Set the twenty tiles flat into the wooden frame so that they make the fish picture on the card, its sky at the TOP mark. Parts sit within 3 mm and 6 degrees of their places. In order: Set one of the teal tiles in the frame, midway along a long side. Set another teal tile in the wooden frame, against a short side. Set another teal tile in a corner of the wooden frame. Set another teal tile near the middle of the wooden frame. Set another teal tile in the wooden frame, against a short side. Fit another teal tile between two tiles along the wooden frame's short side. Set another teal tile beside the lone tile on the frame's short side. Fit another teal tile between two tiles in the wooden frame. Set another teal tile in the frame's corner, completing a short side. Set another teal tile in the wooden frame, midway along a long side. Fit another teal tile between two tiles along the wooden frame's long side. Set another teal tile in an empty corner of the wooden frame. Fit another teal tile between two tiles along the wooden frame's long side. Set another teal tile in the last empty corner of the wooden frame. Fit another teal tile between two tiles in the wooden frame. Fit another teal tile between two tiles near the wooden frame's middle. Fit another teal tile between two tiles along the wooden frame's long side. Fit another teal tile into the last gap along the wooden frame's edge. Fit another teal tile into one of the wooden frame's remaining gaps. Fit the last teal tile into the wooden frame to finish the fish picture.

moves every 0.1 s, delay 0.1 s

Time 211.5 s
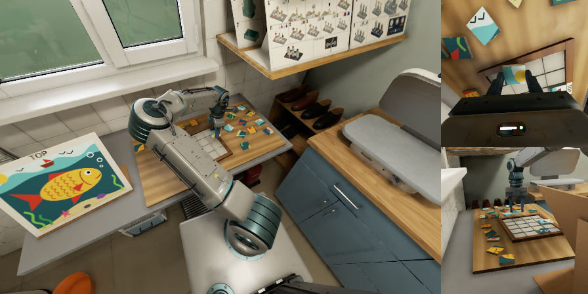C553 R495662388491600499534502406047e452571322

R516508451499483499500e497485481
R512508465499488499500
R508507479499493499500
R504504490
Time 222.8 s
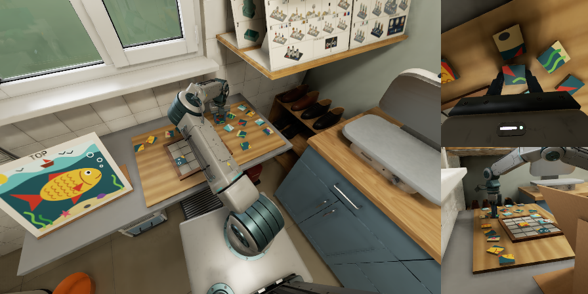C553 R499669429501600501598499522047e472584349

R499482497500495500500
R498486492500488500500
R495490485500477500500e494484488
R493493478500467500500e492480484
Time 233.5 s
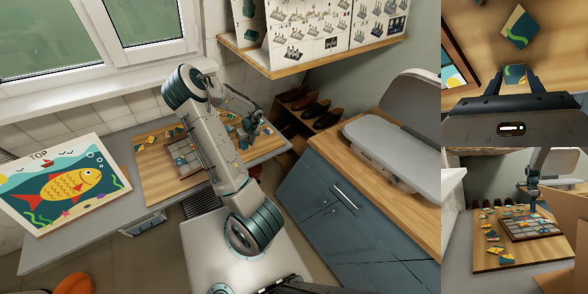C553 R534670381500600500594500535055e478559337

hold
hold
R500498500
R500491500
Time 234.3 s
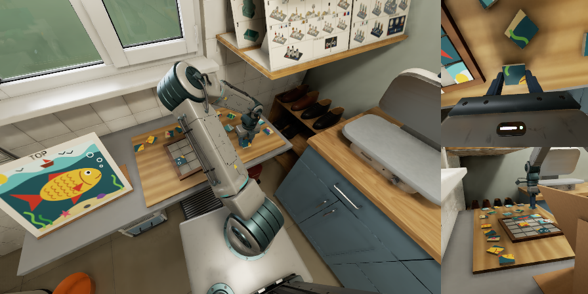C553 R531664380500600501594500535047e476556334

R454491493500497500500e475492469
R441494491500496500500e471494463
R433496490500496500500e471497460
R431497489500496500500e472499459
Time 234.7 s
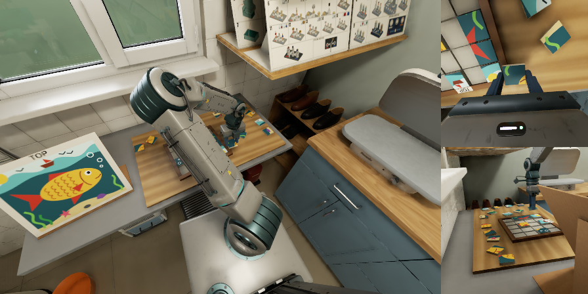C553 R510661377500600501592499539047e466553322

R431498489500496500500e474502461
R431500489500496500500e476505464
R430501489500495501500e479508467
R430503489500495501500e480510470
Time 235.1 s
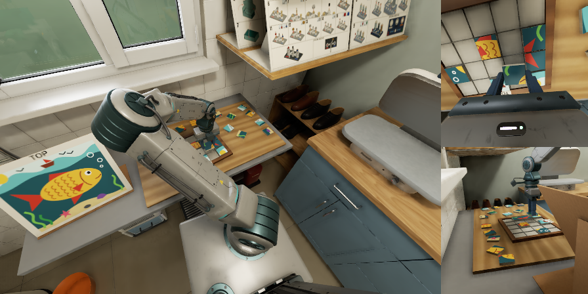C553 R477660372500600501589499545047e452555301

R432505490500496501500e482513474
R438508491500496500500e483515480
R447509492500497500500e486515485
R462508494500498501500e490511492
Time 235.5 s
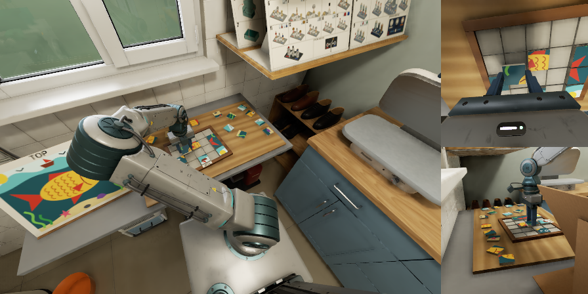C553 R450663369501600501586499550047e445561291

R477507496e494508496
R490503499500499501500
hold
hold
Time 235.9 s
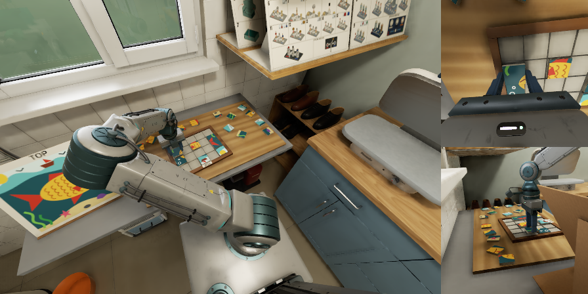C553 R443665368500600501586500552047e443563290

R501500500
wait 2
R500504500
R499507500
R499507500
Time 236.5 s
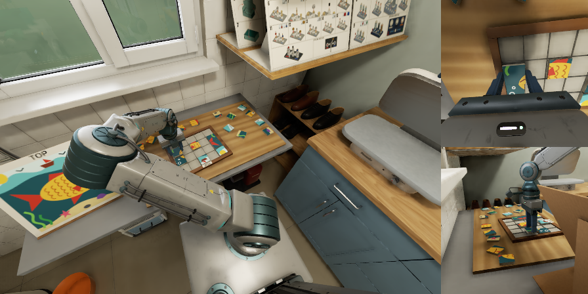C553 R443666367500600501586500552047e443564291

R500505500
hold
R500501500500500500510
R500500500500500500508
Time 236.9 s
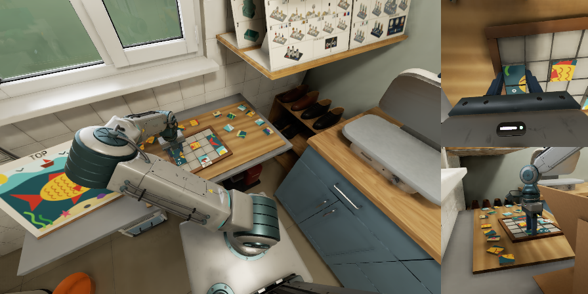C553 R443668367500600501586500552052e443564291

R500499500
R498495500
R495490501500501500500
R483489503
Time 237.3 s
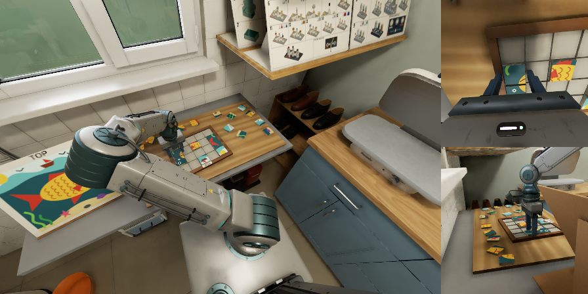C553 R443667367500600501586500551055e443564291

R469490507500502500500e493511498
R453493510500504500500e488520501
R440495513500505500500e487525506
R433498514500505500500e487530513
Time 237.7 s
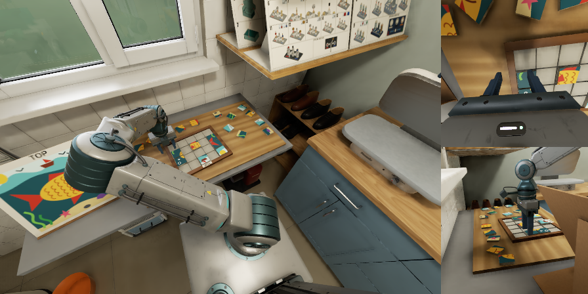C553 R427663371500600501588500547055e439571291

R432502514500505500500e488535519
R438507513500504500500e491536523
R447511512500504501500e494535525
R462510509
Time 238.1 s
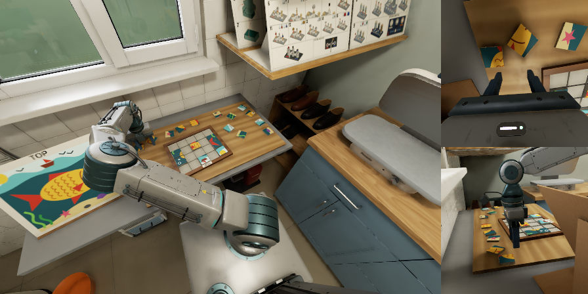C553 R400664377501600501591499542055e435586300

R477508505500502501500
R489504502
hold
hold
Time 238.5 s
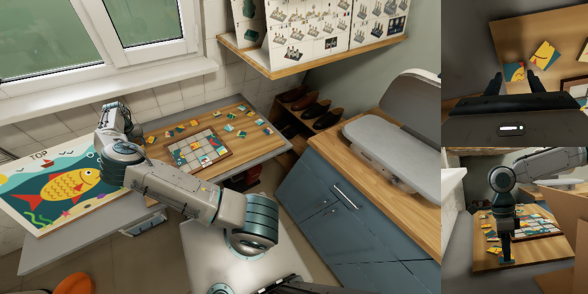C553 R391667379501600501592499539055e435591304

hold
hold
R500504500500499501500
R500507500
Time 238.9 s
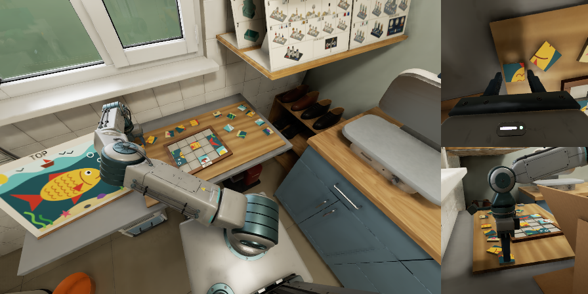C553 R390668379500600501592500540055e435591304

R500508501
R500507501
hold
R500501499500500500486
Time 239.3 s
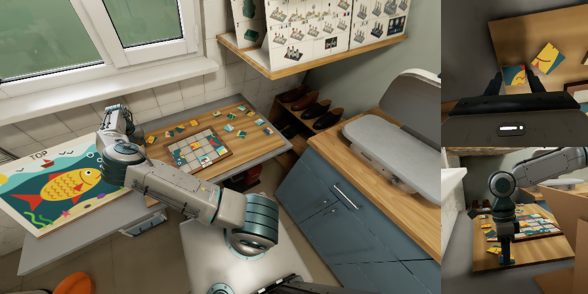C553 R390671379499600501592500540055e434592304

hold
hold
hold
R501498500
R501491500
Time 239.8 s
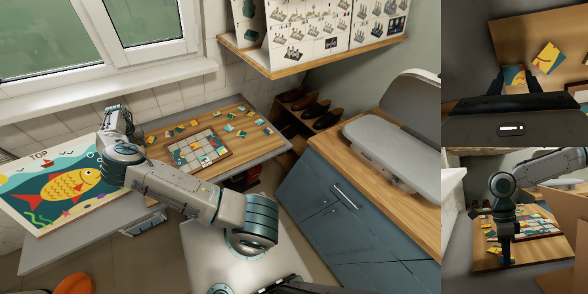C553 R391670379499600501592500540047e434592304

R501484500500500500490
R507482501500503500500
R516485502500507500500
R530488504500515500500e502485490
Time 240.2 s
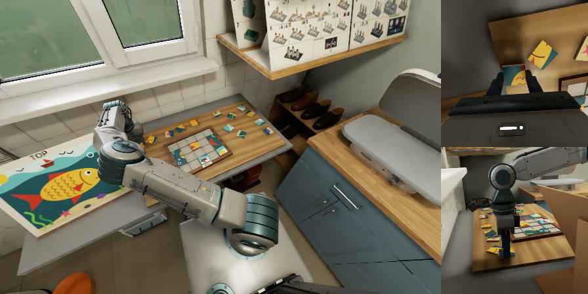C553 R394664379499600501594500535047e435587303

R544491505500522499500e502483488
R556493506500527499500e503482489
R564495507500530500500e505481492
R567497507500532500500e506484496
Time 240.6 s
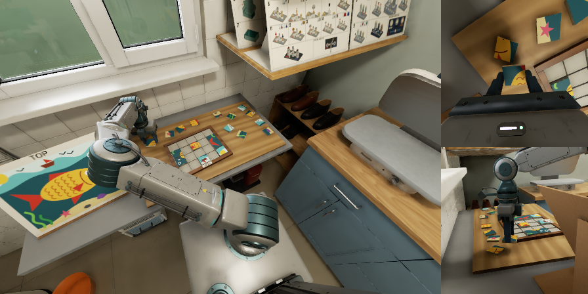C553 R413661381500600501600500504047e436581299

R567498507500532500500e506487501
R567499507499532499500e505492505
R567500507499532499500e505495510
R567503507500532499500e506496514
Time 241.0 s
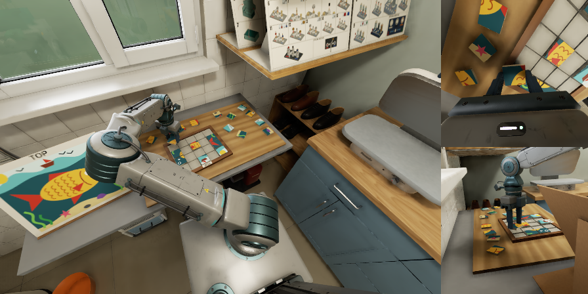C553 R445661384500600500588500452047e439575300

R566505507500532500500e507499518
R560507507500529500500e507502520
R551509506500524499500e506504520
R536508504500517499500e504505516
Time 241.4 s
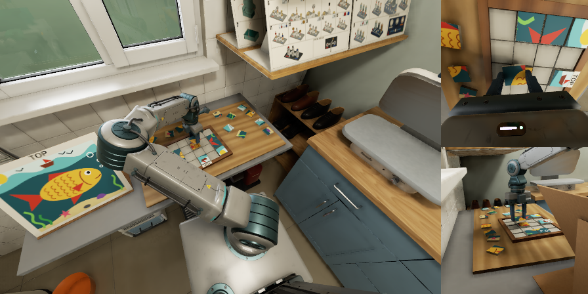C553 R471663387500600501560501420047e442575308

R522506502500511500500e502504510
R510503501500505500500
hold
R500500500
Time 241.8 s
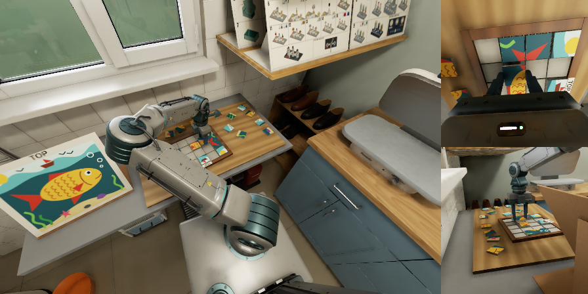C553 R477665387500600501551500414047e443576311

hold
hold
R500504500
R501507500
R501508500
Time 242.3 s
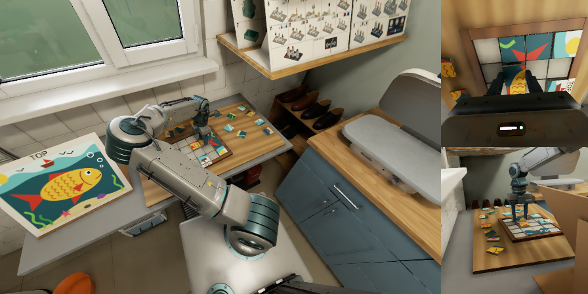C553 R477667387500600500552500414047e443576311

R500506500
hold
R500501500500500500510
R500500500500500500508
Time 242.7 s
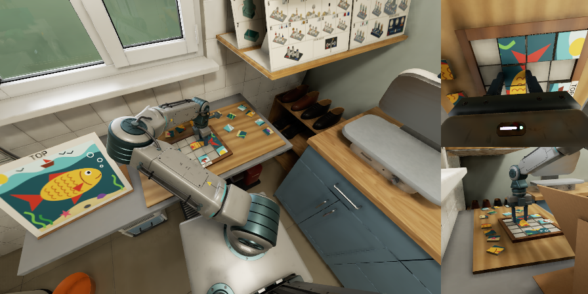C553 R477669387500600501552501414057e443578312

hold
hold
R501499500
R502495501
R504490504
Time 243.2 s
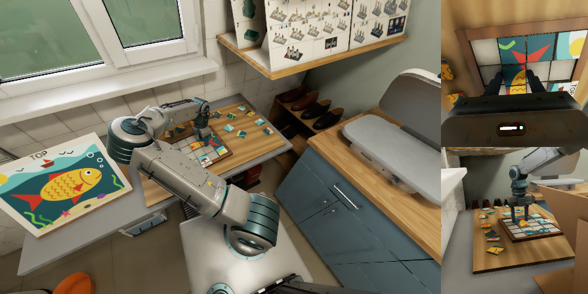C553 R477668387500600501552500414055e443577312

R510488514500497500500
R518489525500495500500e512501523
R528491539500492500500e519505536
R535493548500490500500e527508546
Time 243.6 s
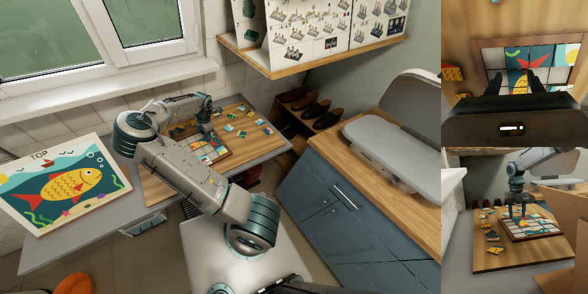C553 R482664395500600500556500417055e448577322

R540496554500489500500e534510550
R542499555500489500500e538514551
R542501556501489500500e542517549
R541503555501489500500e546520546
